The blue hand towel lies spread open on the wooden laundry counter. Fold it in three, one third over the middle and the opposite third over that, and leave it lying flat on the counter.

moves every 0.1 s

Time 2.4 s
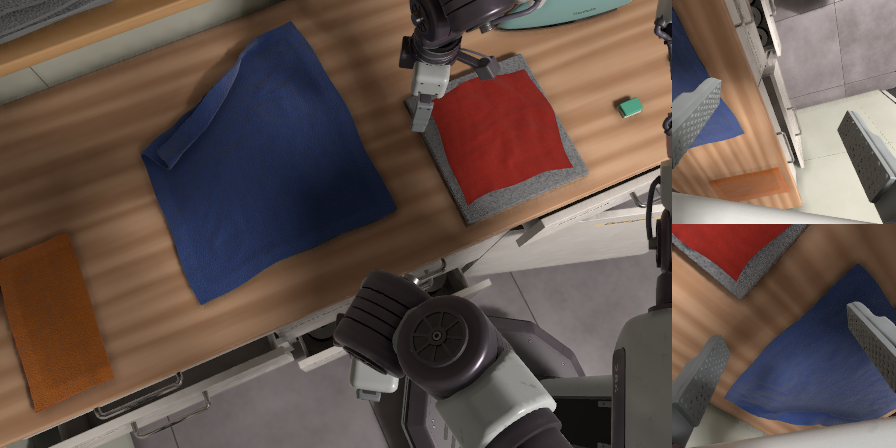C575 R534724366500600500485500401104e591629367 L509692265500600500485500401104e548597212

R501499499500500500460 L501499499500500500460
R501499499500499500460 L500502500500497499460
R501500499500499501460 L498506501500494498460
R500502499500498502460 L495511504500489496460
R500503499501497502460 L492516507500485495460
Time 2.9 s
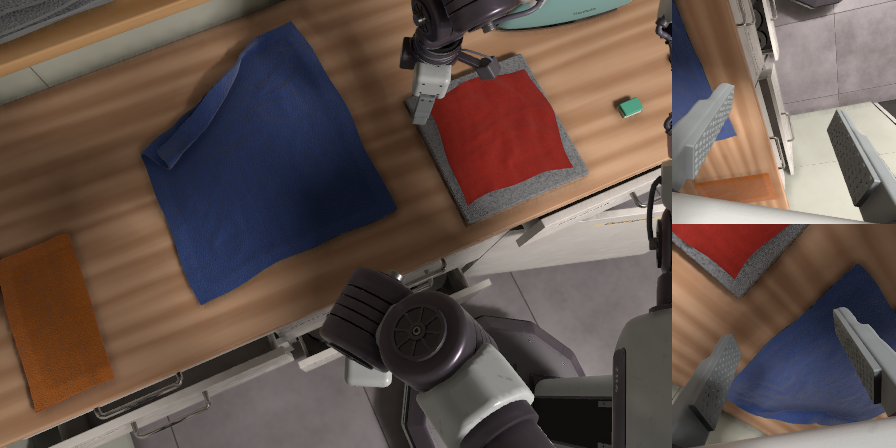C575 R534725366498600500488500401076e592630367 L508695267504600500497500400077e544600213

R500502499501496502500 L490517509500482494500
R500502499500496502500 L489517509501482494500
R500502498500496503500 L489517510502482494500
R500503498500496503500 L488516511502482494500
R501502498500496502500 L488515512502482494500
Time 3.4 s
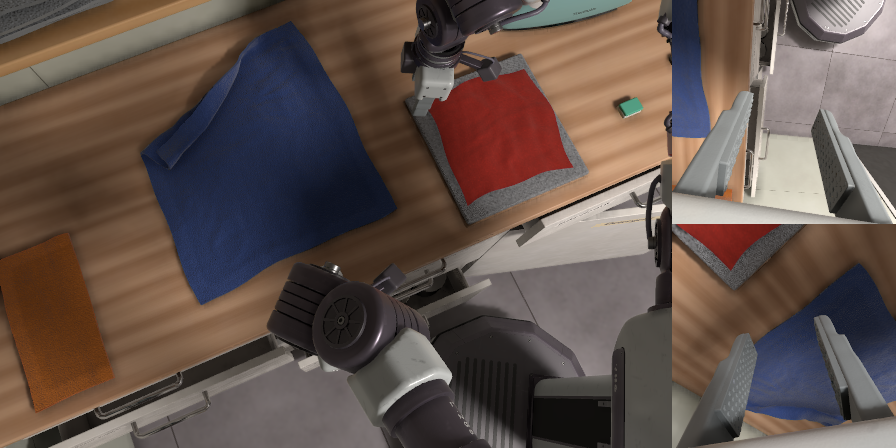C575 R534726366494600500495500400050e595632369 L501705273515599505529500404051e532611216

R501502499500497502500 L487516513502482495500
R500503499500497502500 L485516513503482495500
R500503499500496503500 L484515512503482495500
R500502499500496503500 L483514512504482495500
R500502499500496502500 L484514512504482495500
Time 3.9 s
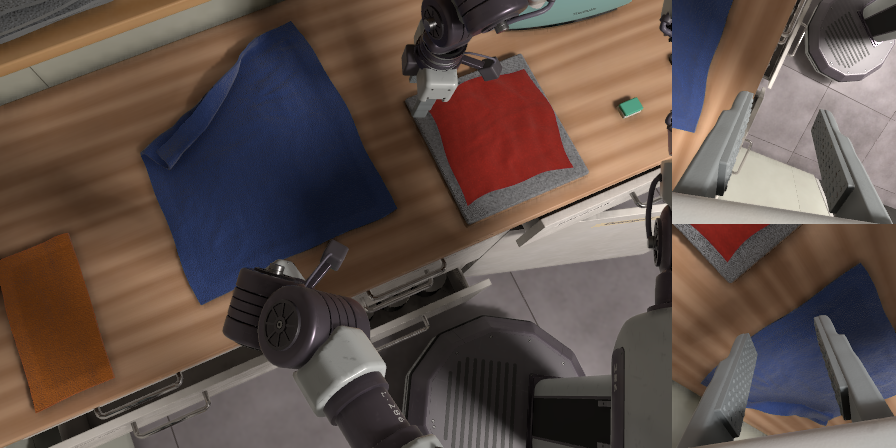C575 R533728366490600500501500400050e597635370 L493713281522596516559499419051e523624218

R501503499500496502500 L483514512505482496500
R500502498500496502500 L483514513505482496500
R500502498500497503500 L483513513505482496500
R500502499500497503500 L483513512505482496500
R501502499500496502500 L483512512506482497500
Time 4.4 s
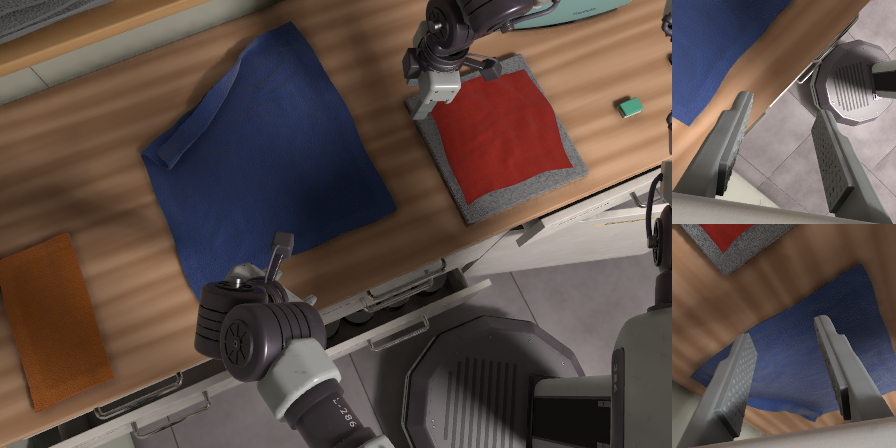C575 R532730366486599499508500400050e600638372 L483720288523593531581499442051e515637218

R501502499500496502500 L482512512506482498500
R500502498500496502500 L482511512506482498500
R500503498500496503500 L483511511506482498500
R501502499500496503500 L483511511506482498500
R501502499500497502500 L484511511507482499500
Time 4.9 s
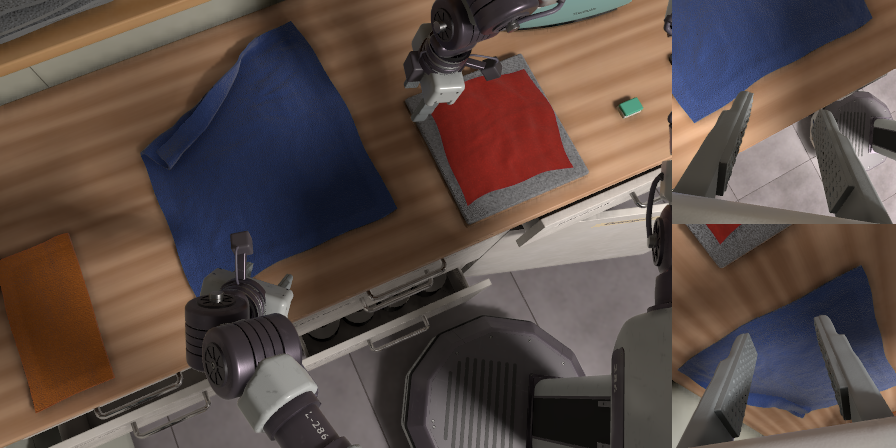C575 R532732366482598497515500401050e602641373 L473727295514588546596499471051e510648215

R501502499500497502500 L484509511507482500500
R500502498500496502500 L484509510507481499500
R501502498499496502500 L484509509507482500500
R501503499499496502500 L486509508506482500500
R502503499500496503500 L487509508506482501500
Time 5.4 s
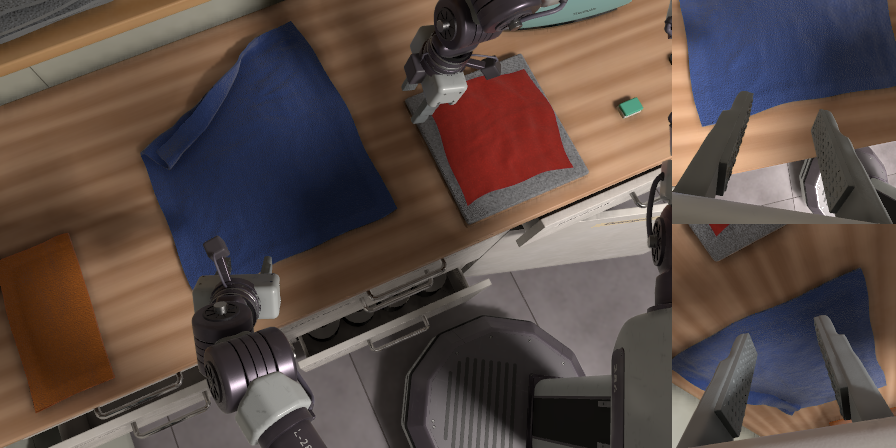C575 R531734366479598495522500402050e605644374 L465732301498582558600499504051e507657211

R502502499500496503500 L487507508507482501500
R502502498499497502500 L488507507507482502500
R501501499500497502500 L489506505506484502500
R501501499500497502500 L492505503505487502500
R502501499 L494503502504490501500
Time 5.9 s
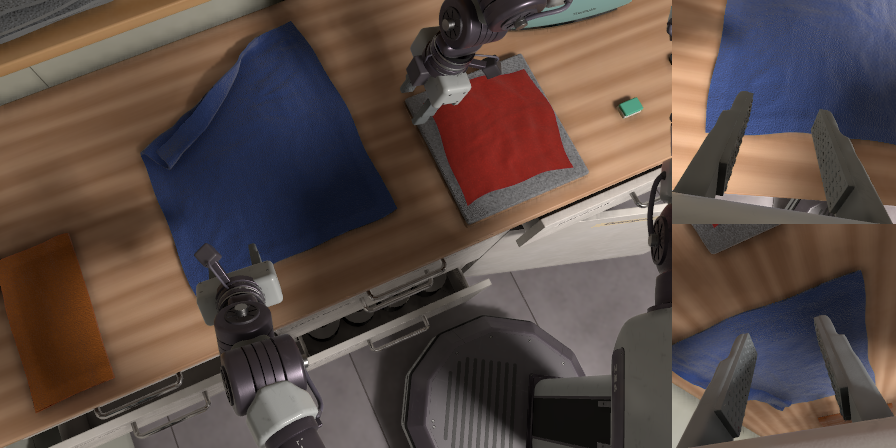C575 R532735366475597493528500404050e608649376 L459736305479575563595500532051e505664207

R502500499 L498502501502494501500
hold
hold
L501498498
R502499498500499500500
hold
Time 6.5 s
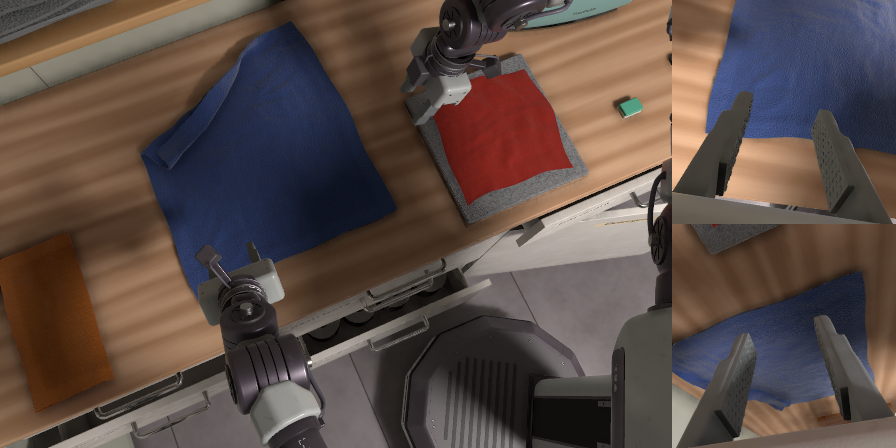C575 R532736366475597493528500404050e608649376 L458736305476574563594500535051e505665207

R501499499
L502498498
hold
L502499497
L502499498
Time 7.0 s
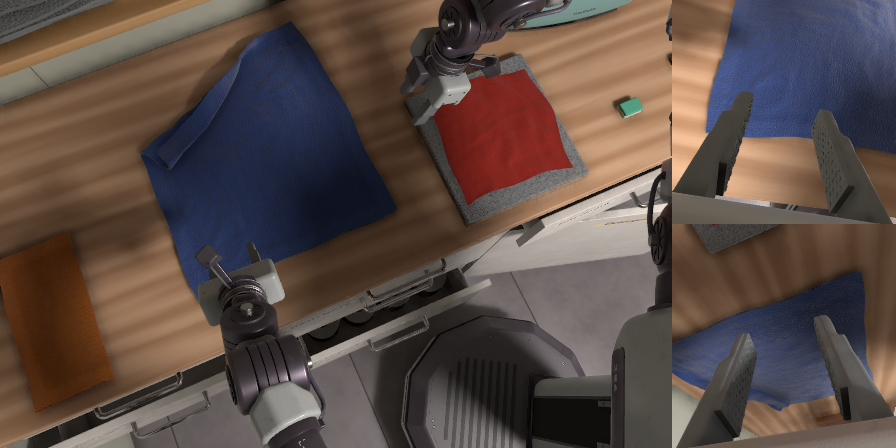C575 R531736366475597493529500404050e608649376 L458736305476574563594500535051e505665207

hold
hold
hold
R502499501501498501500
R502498502502495502500
R502498504503493503500
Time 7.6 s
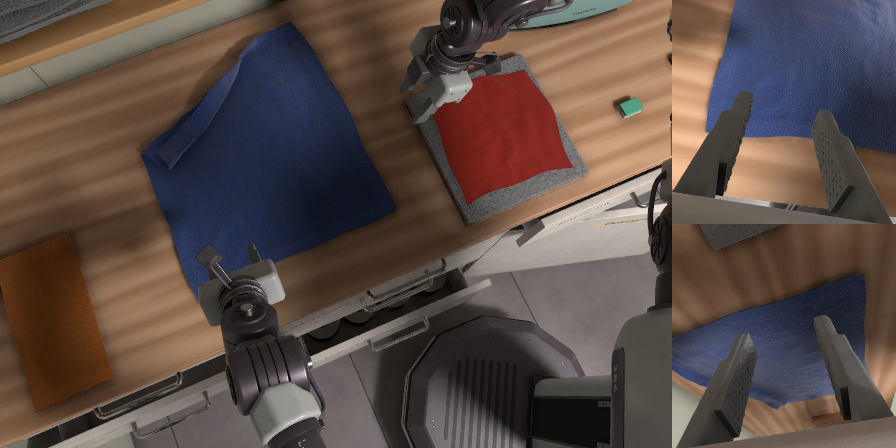C575 R531735367474596493533502406050e609650376 L458736305476574563594500535051e505665207

R501499505503490503500e504503501
R501499507504487504500e504501500
R501499508506485505500e506502500
R500500508507483506500
R499501508508480506500
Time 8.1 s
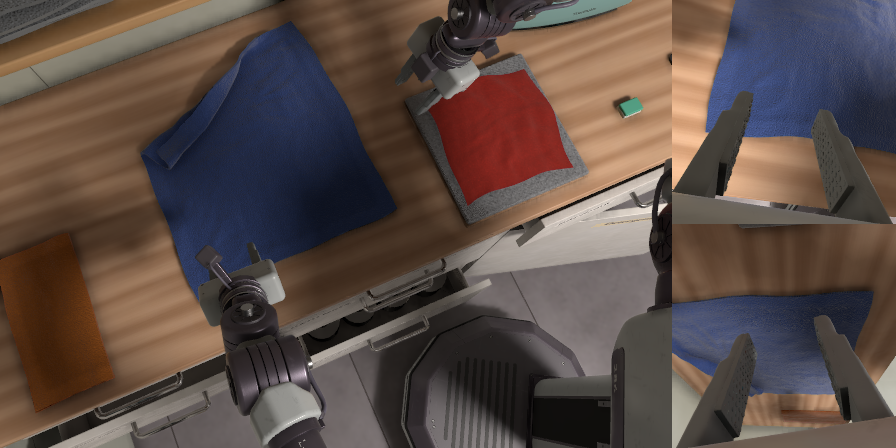C575 R531736371468594495556514418050e613652376 L458736305476574563594500535051e505665207

R499501509509478506500e508510502
R498502508510476506500e506512502
R497502507511474507500e506515502
R496503506513473507500e505517502
R493503504514471507500e502518502
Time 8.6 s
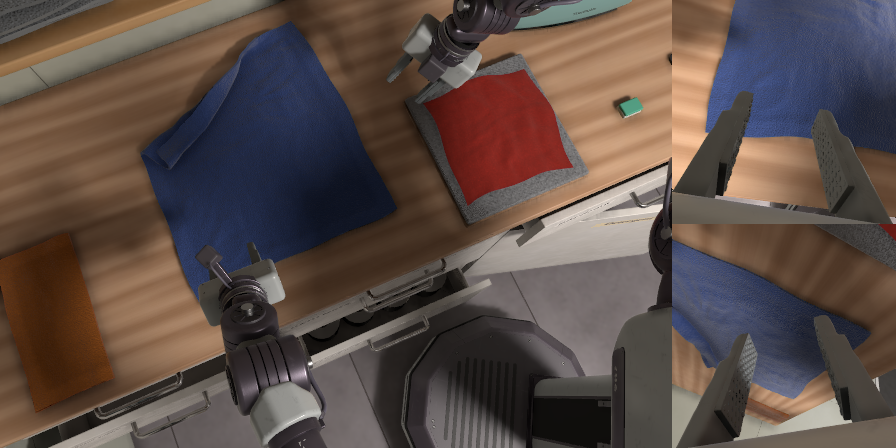C575 R528738375459591497583535456050e617657377 L458736305476574563594500535051e505665207

R491505503515470507500e499519502
R489505502516469507500e500521503
R487503501517468507500e498520503
R485503498517468507500e494519503
R484502498518468507500e492516502
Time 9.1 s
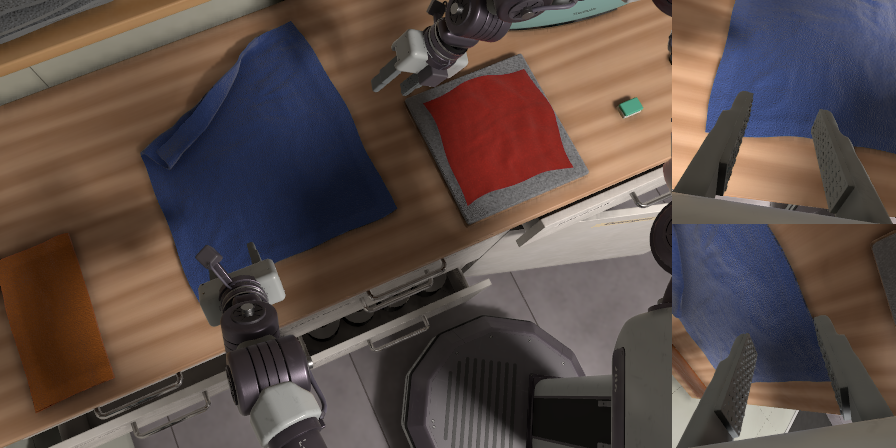C575 R521740377451587497585549518050e617665378 L458736305476574563594500535051e505665207

R483501497519469506500e490514501
R483500496520469506500e488512501
R482498496520470506500
R482497496520471506500
R483496496520473505500e488511501
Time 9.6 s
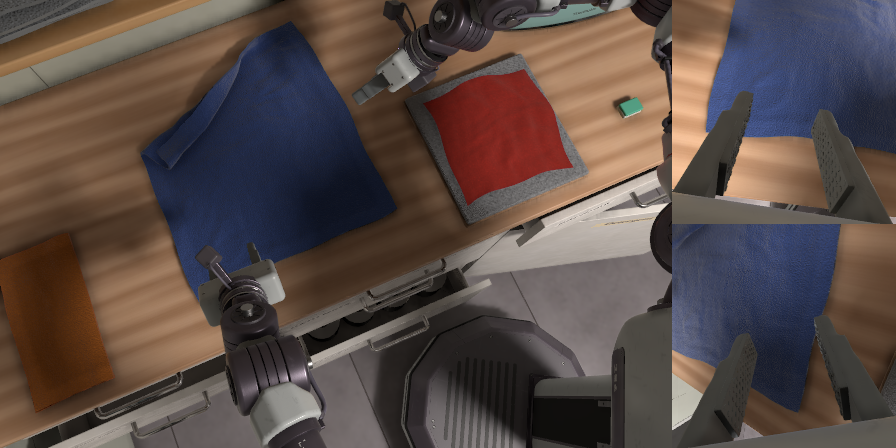C575 R511740376444583498555539574050e613671378 L458736305476574563594500535051e505665207

R484495497520475504500
R484494497519476504500
R486494497517478503500
R488494498515482503500
R489494498514484503500
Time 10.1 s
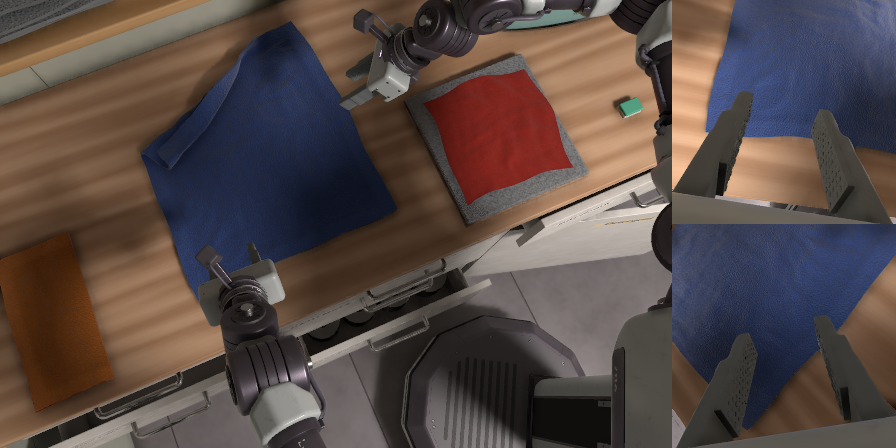C575 R503738375440580501520513597050e608675378 L458736305476574563594500535051e505665207

R491494498512487502500
R494494498509489501500
R496496499507492501500e493498501
R498497499504496501500
R499497499502498501500
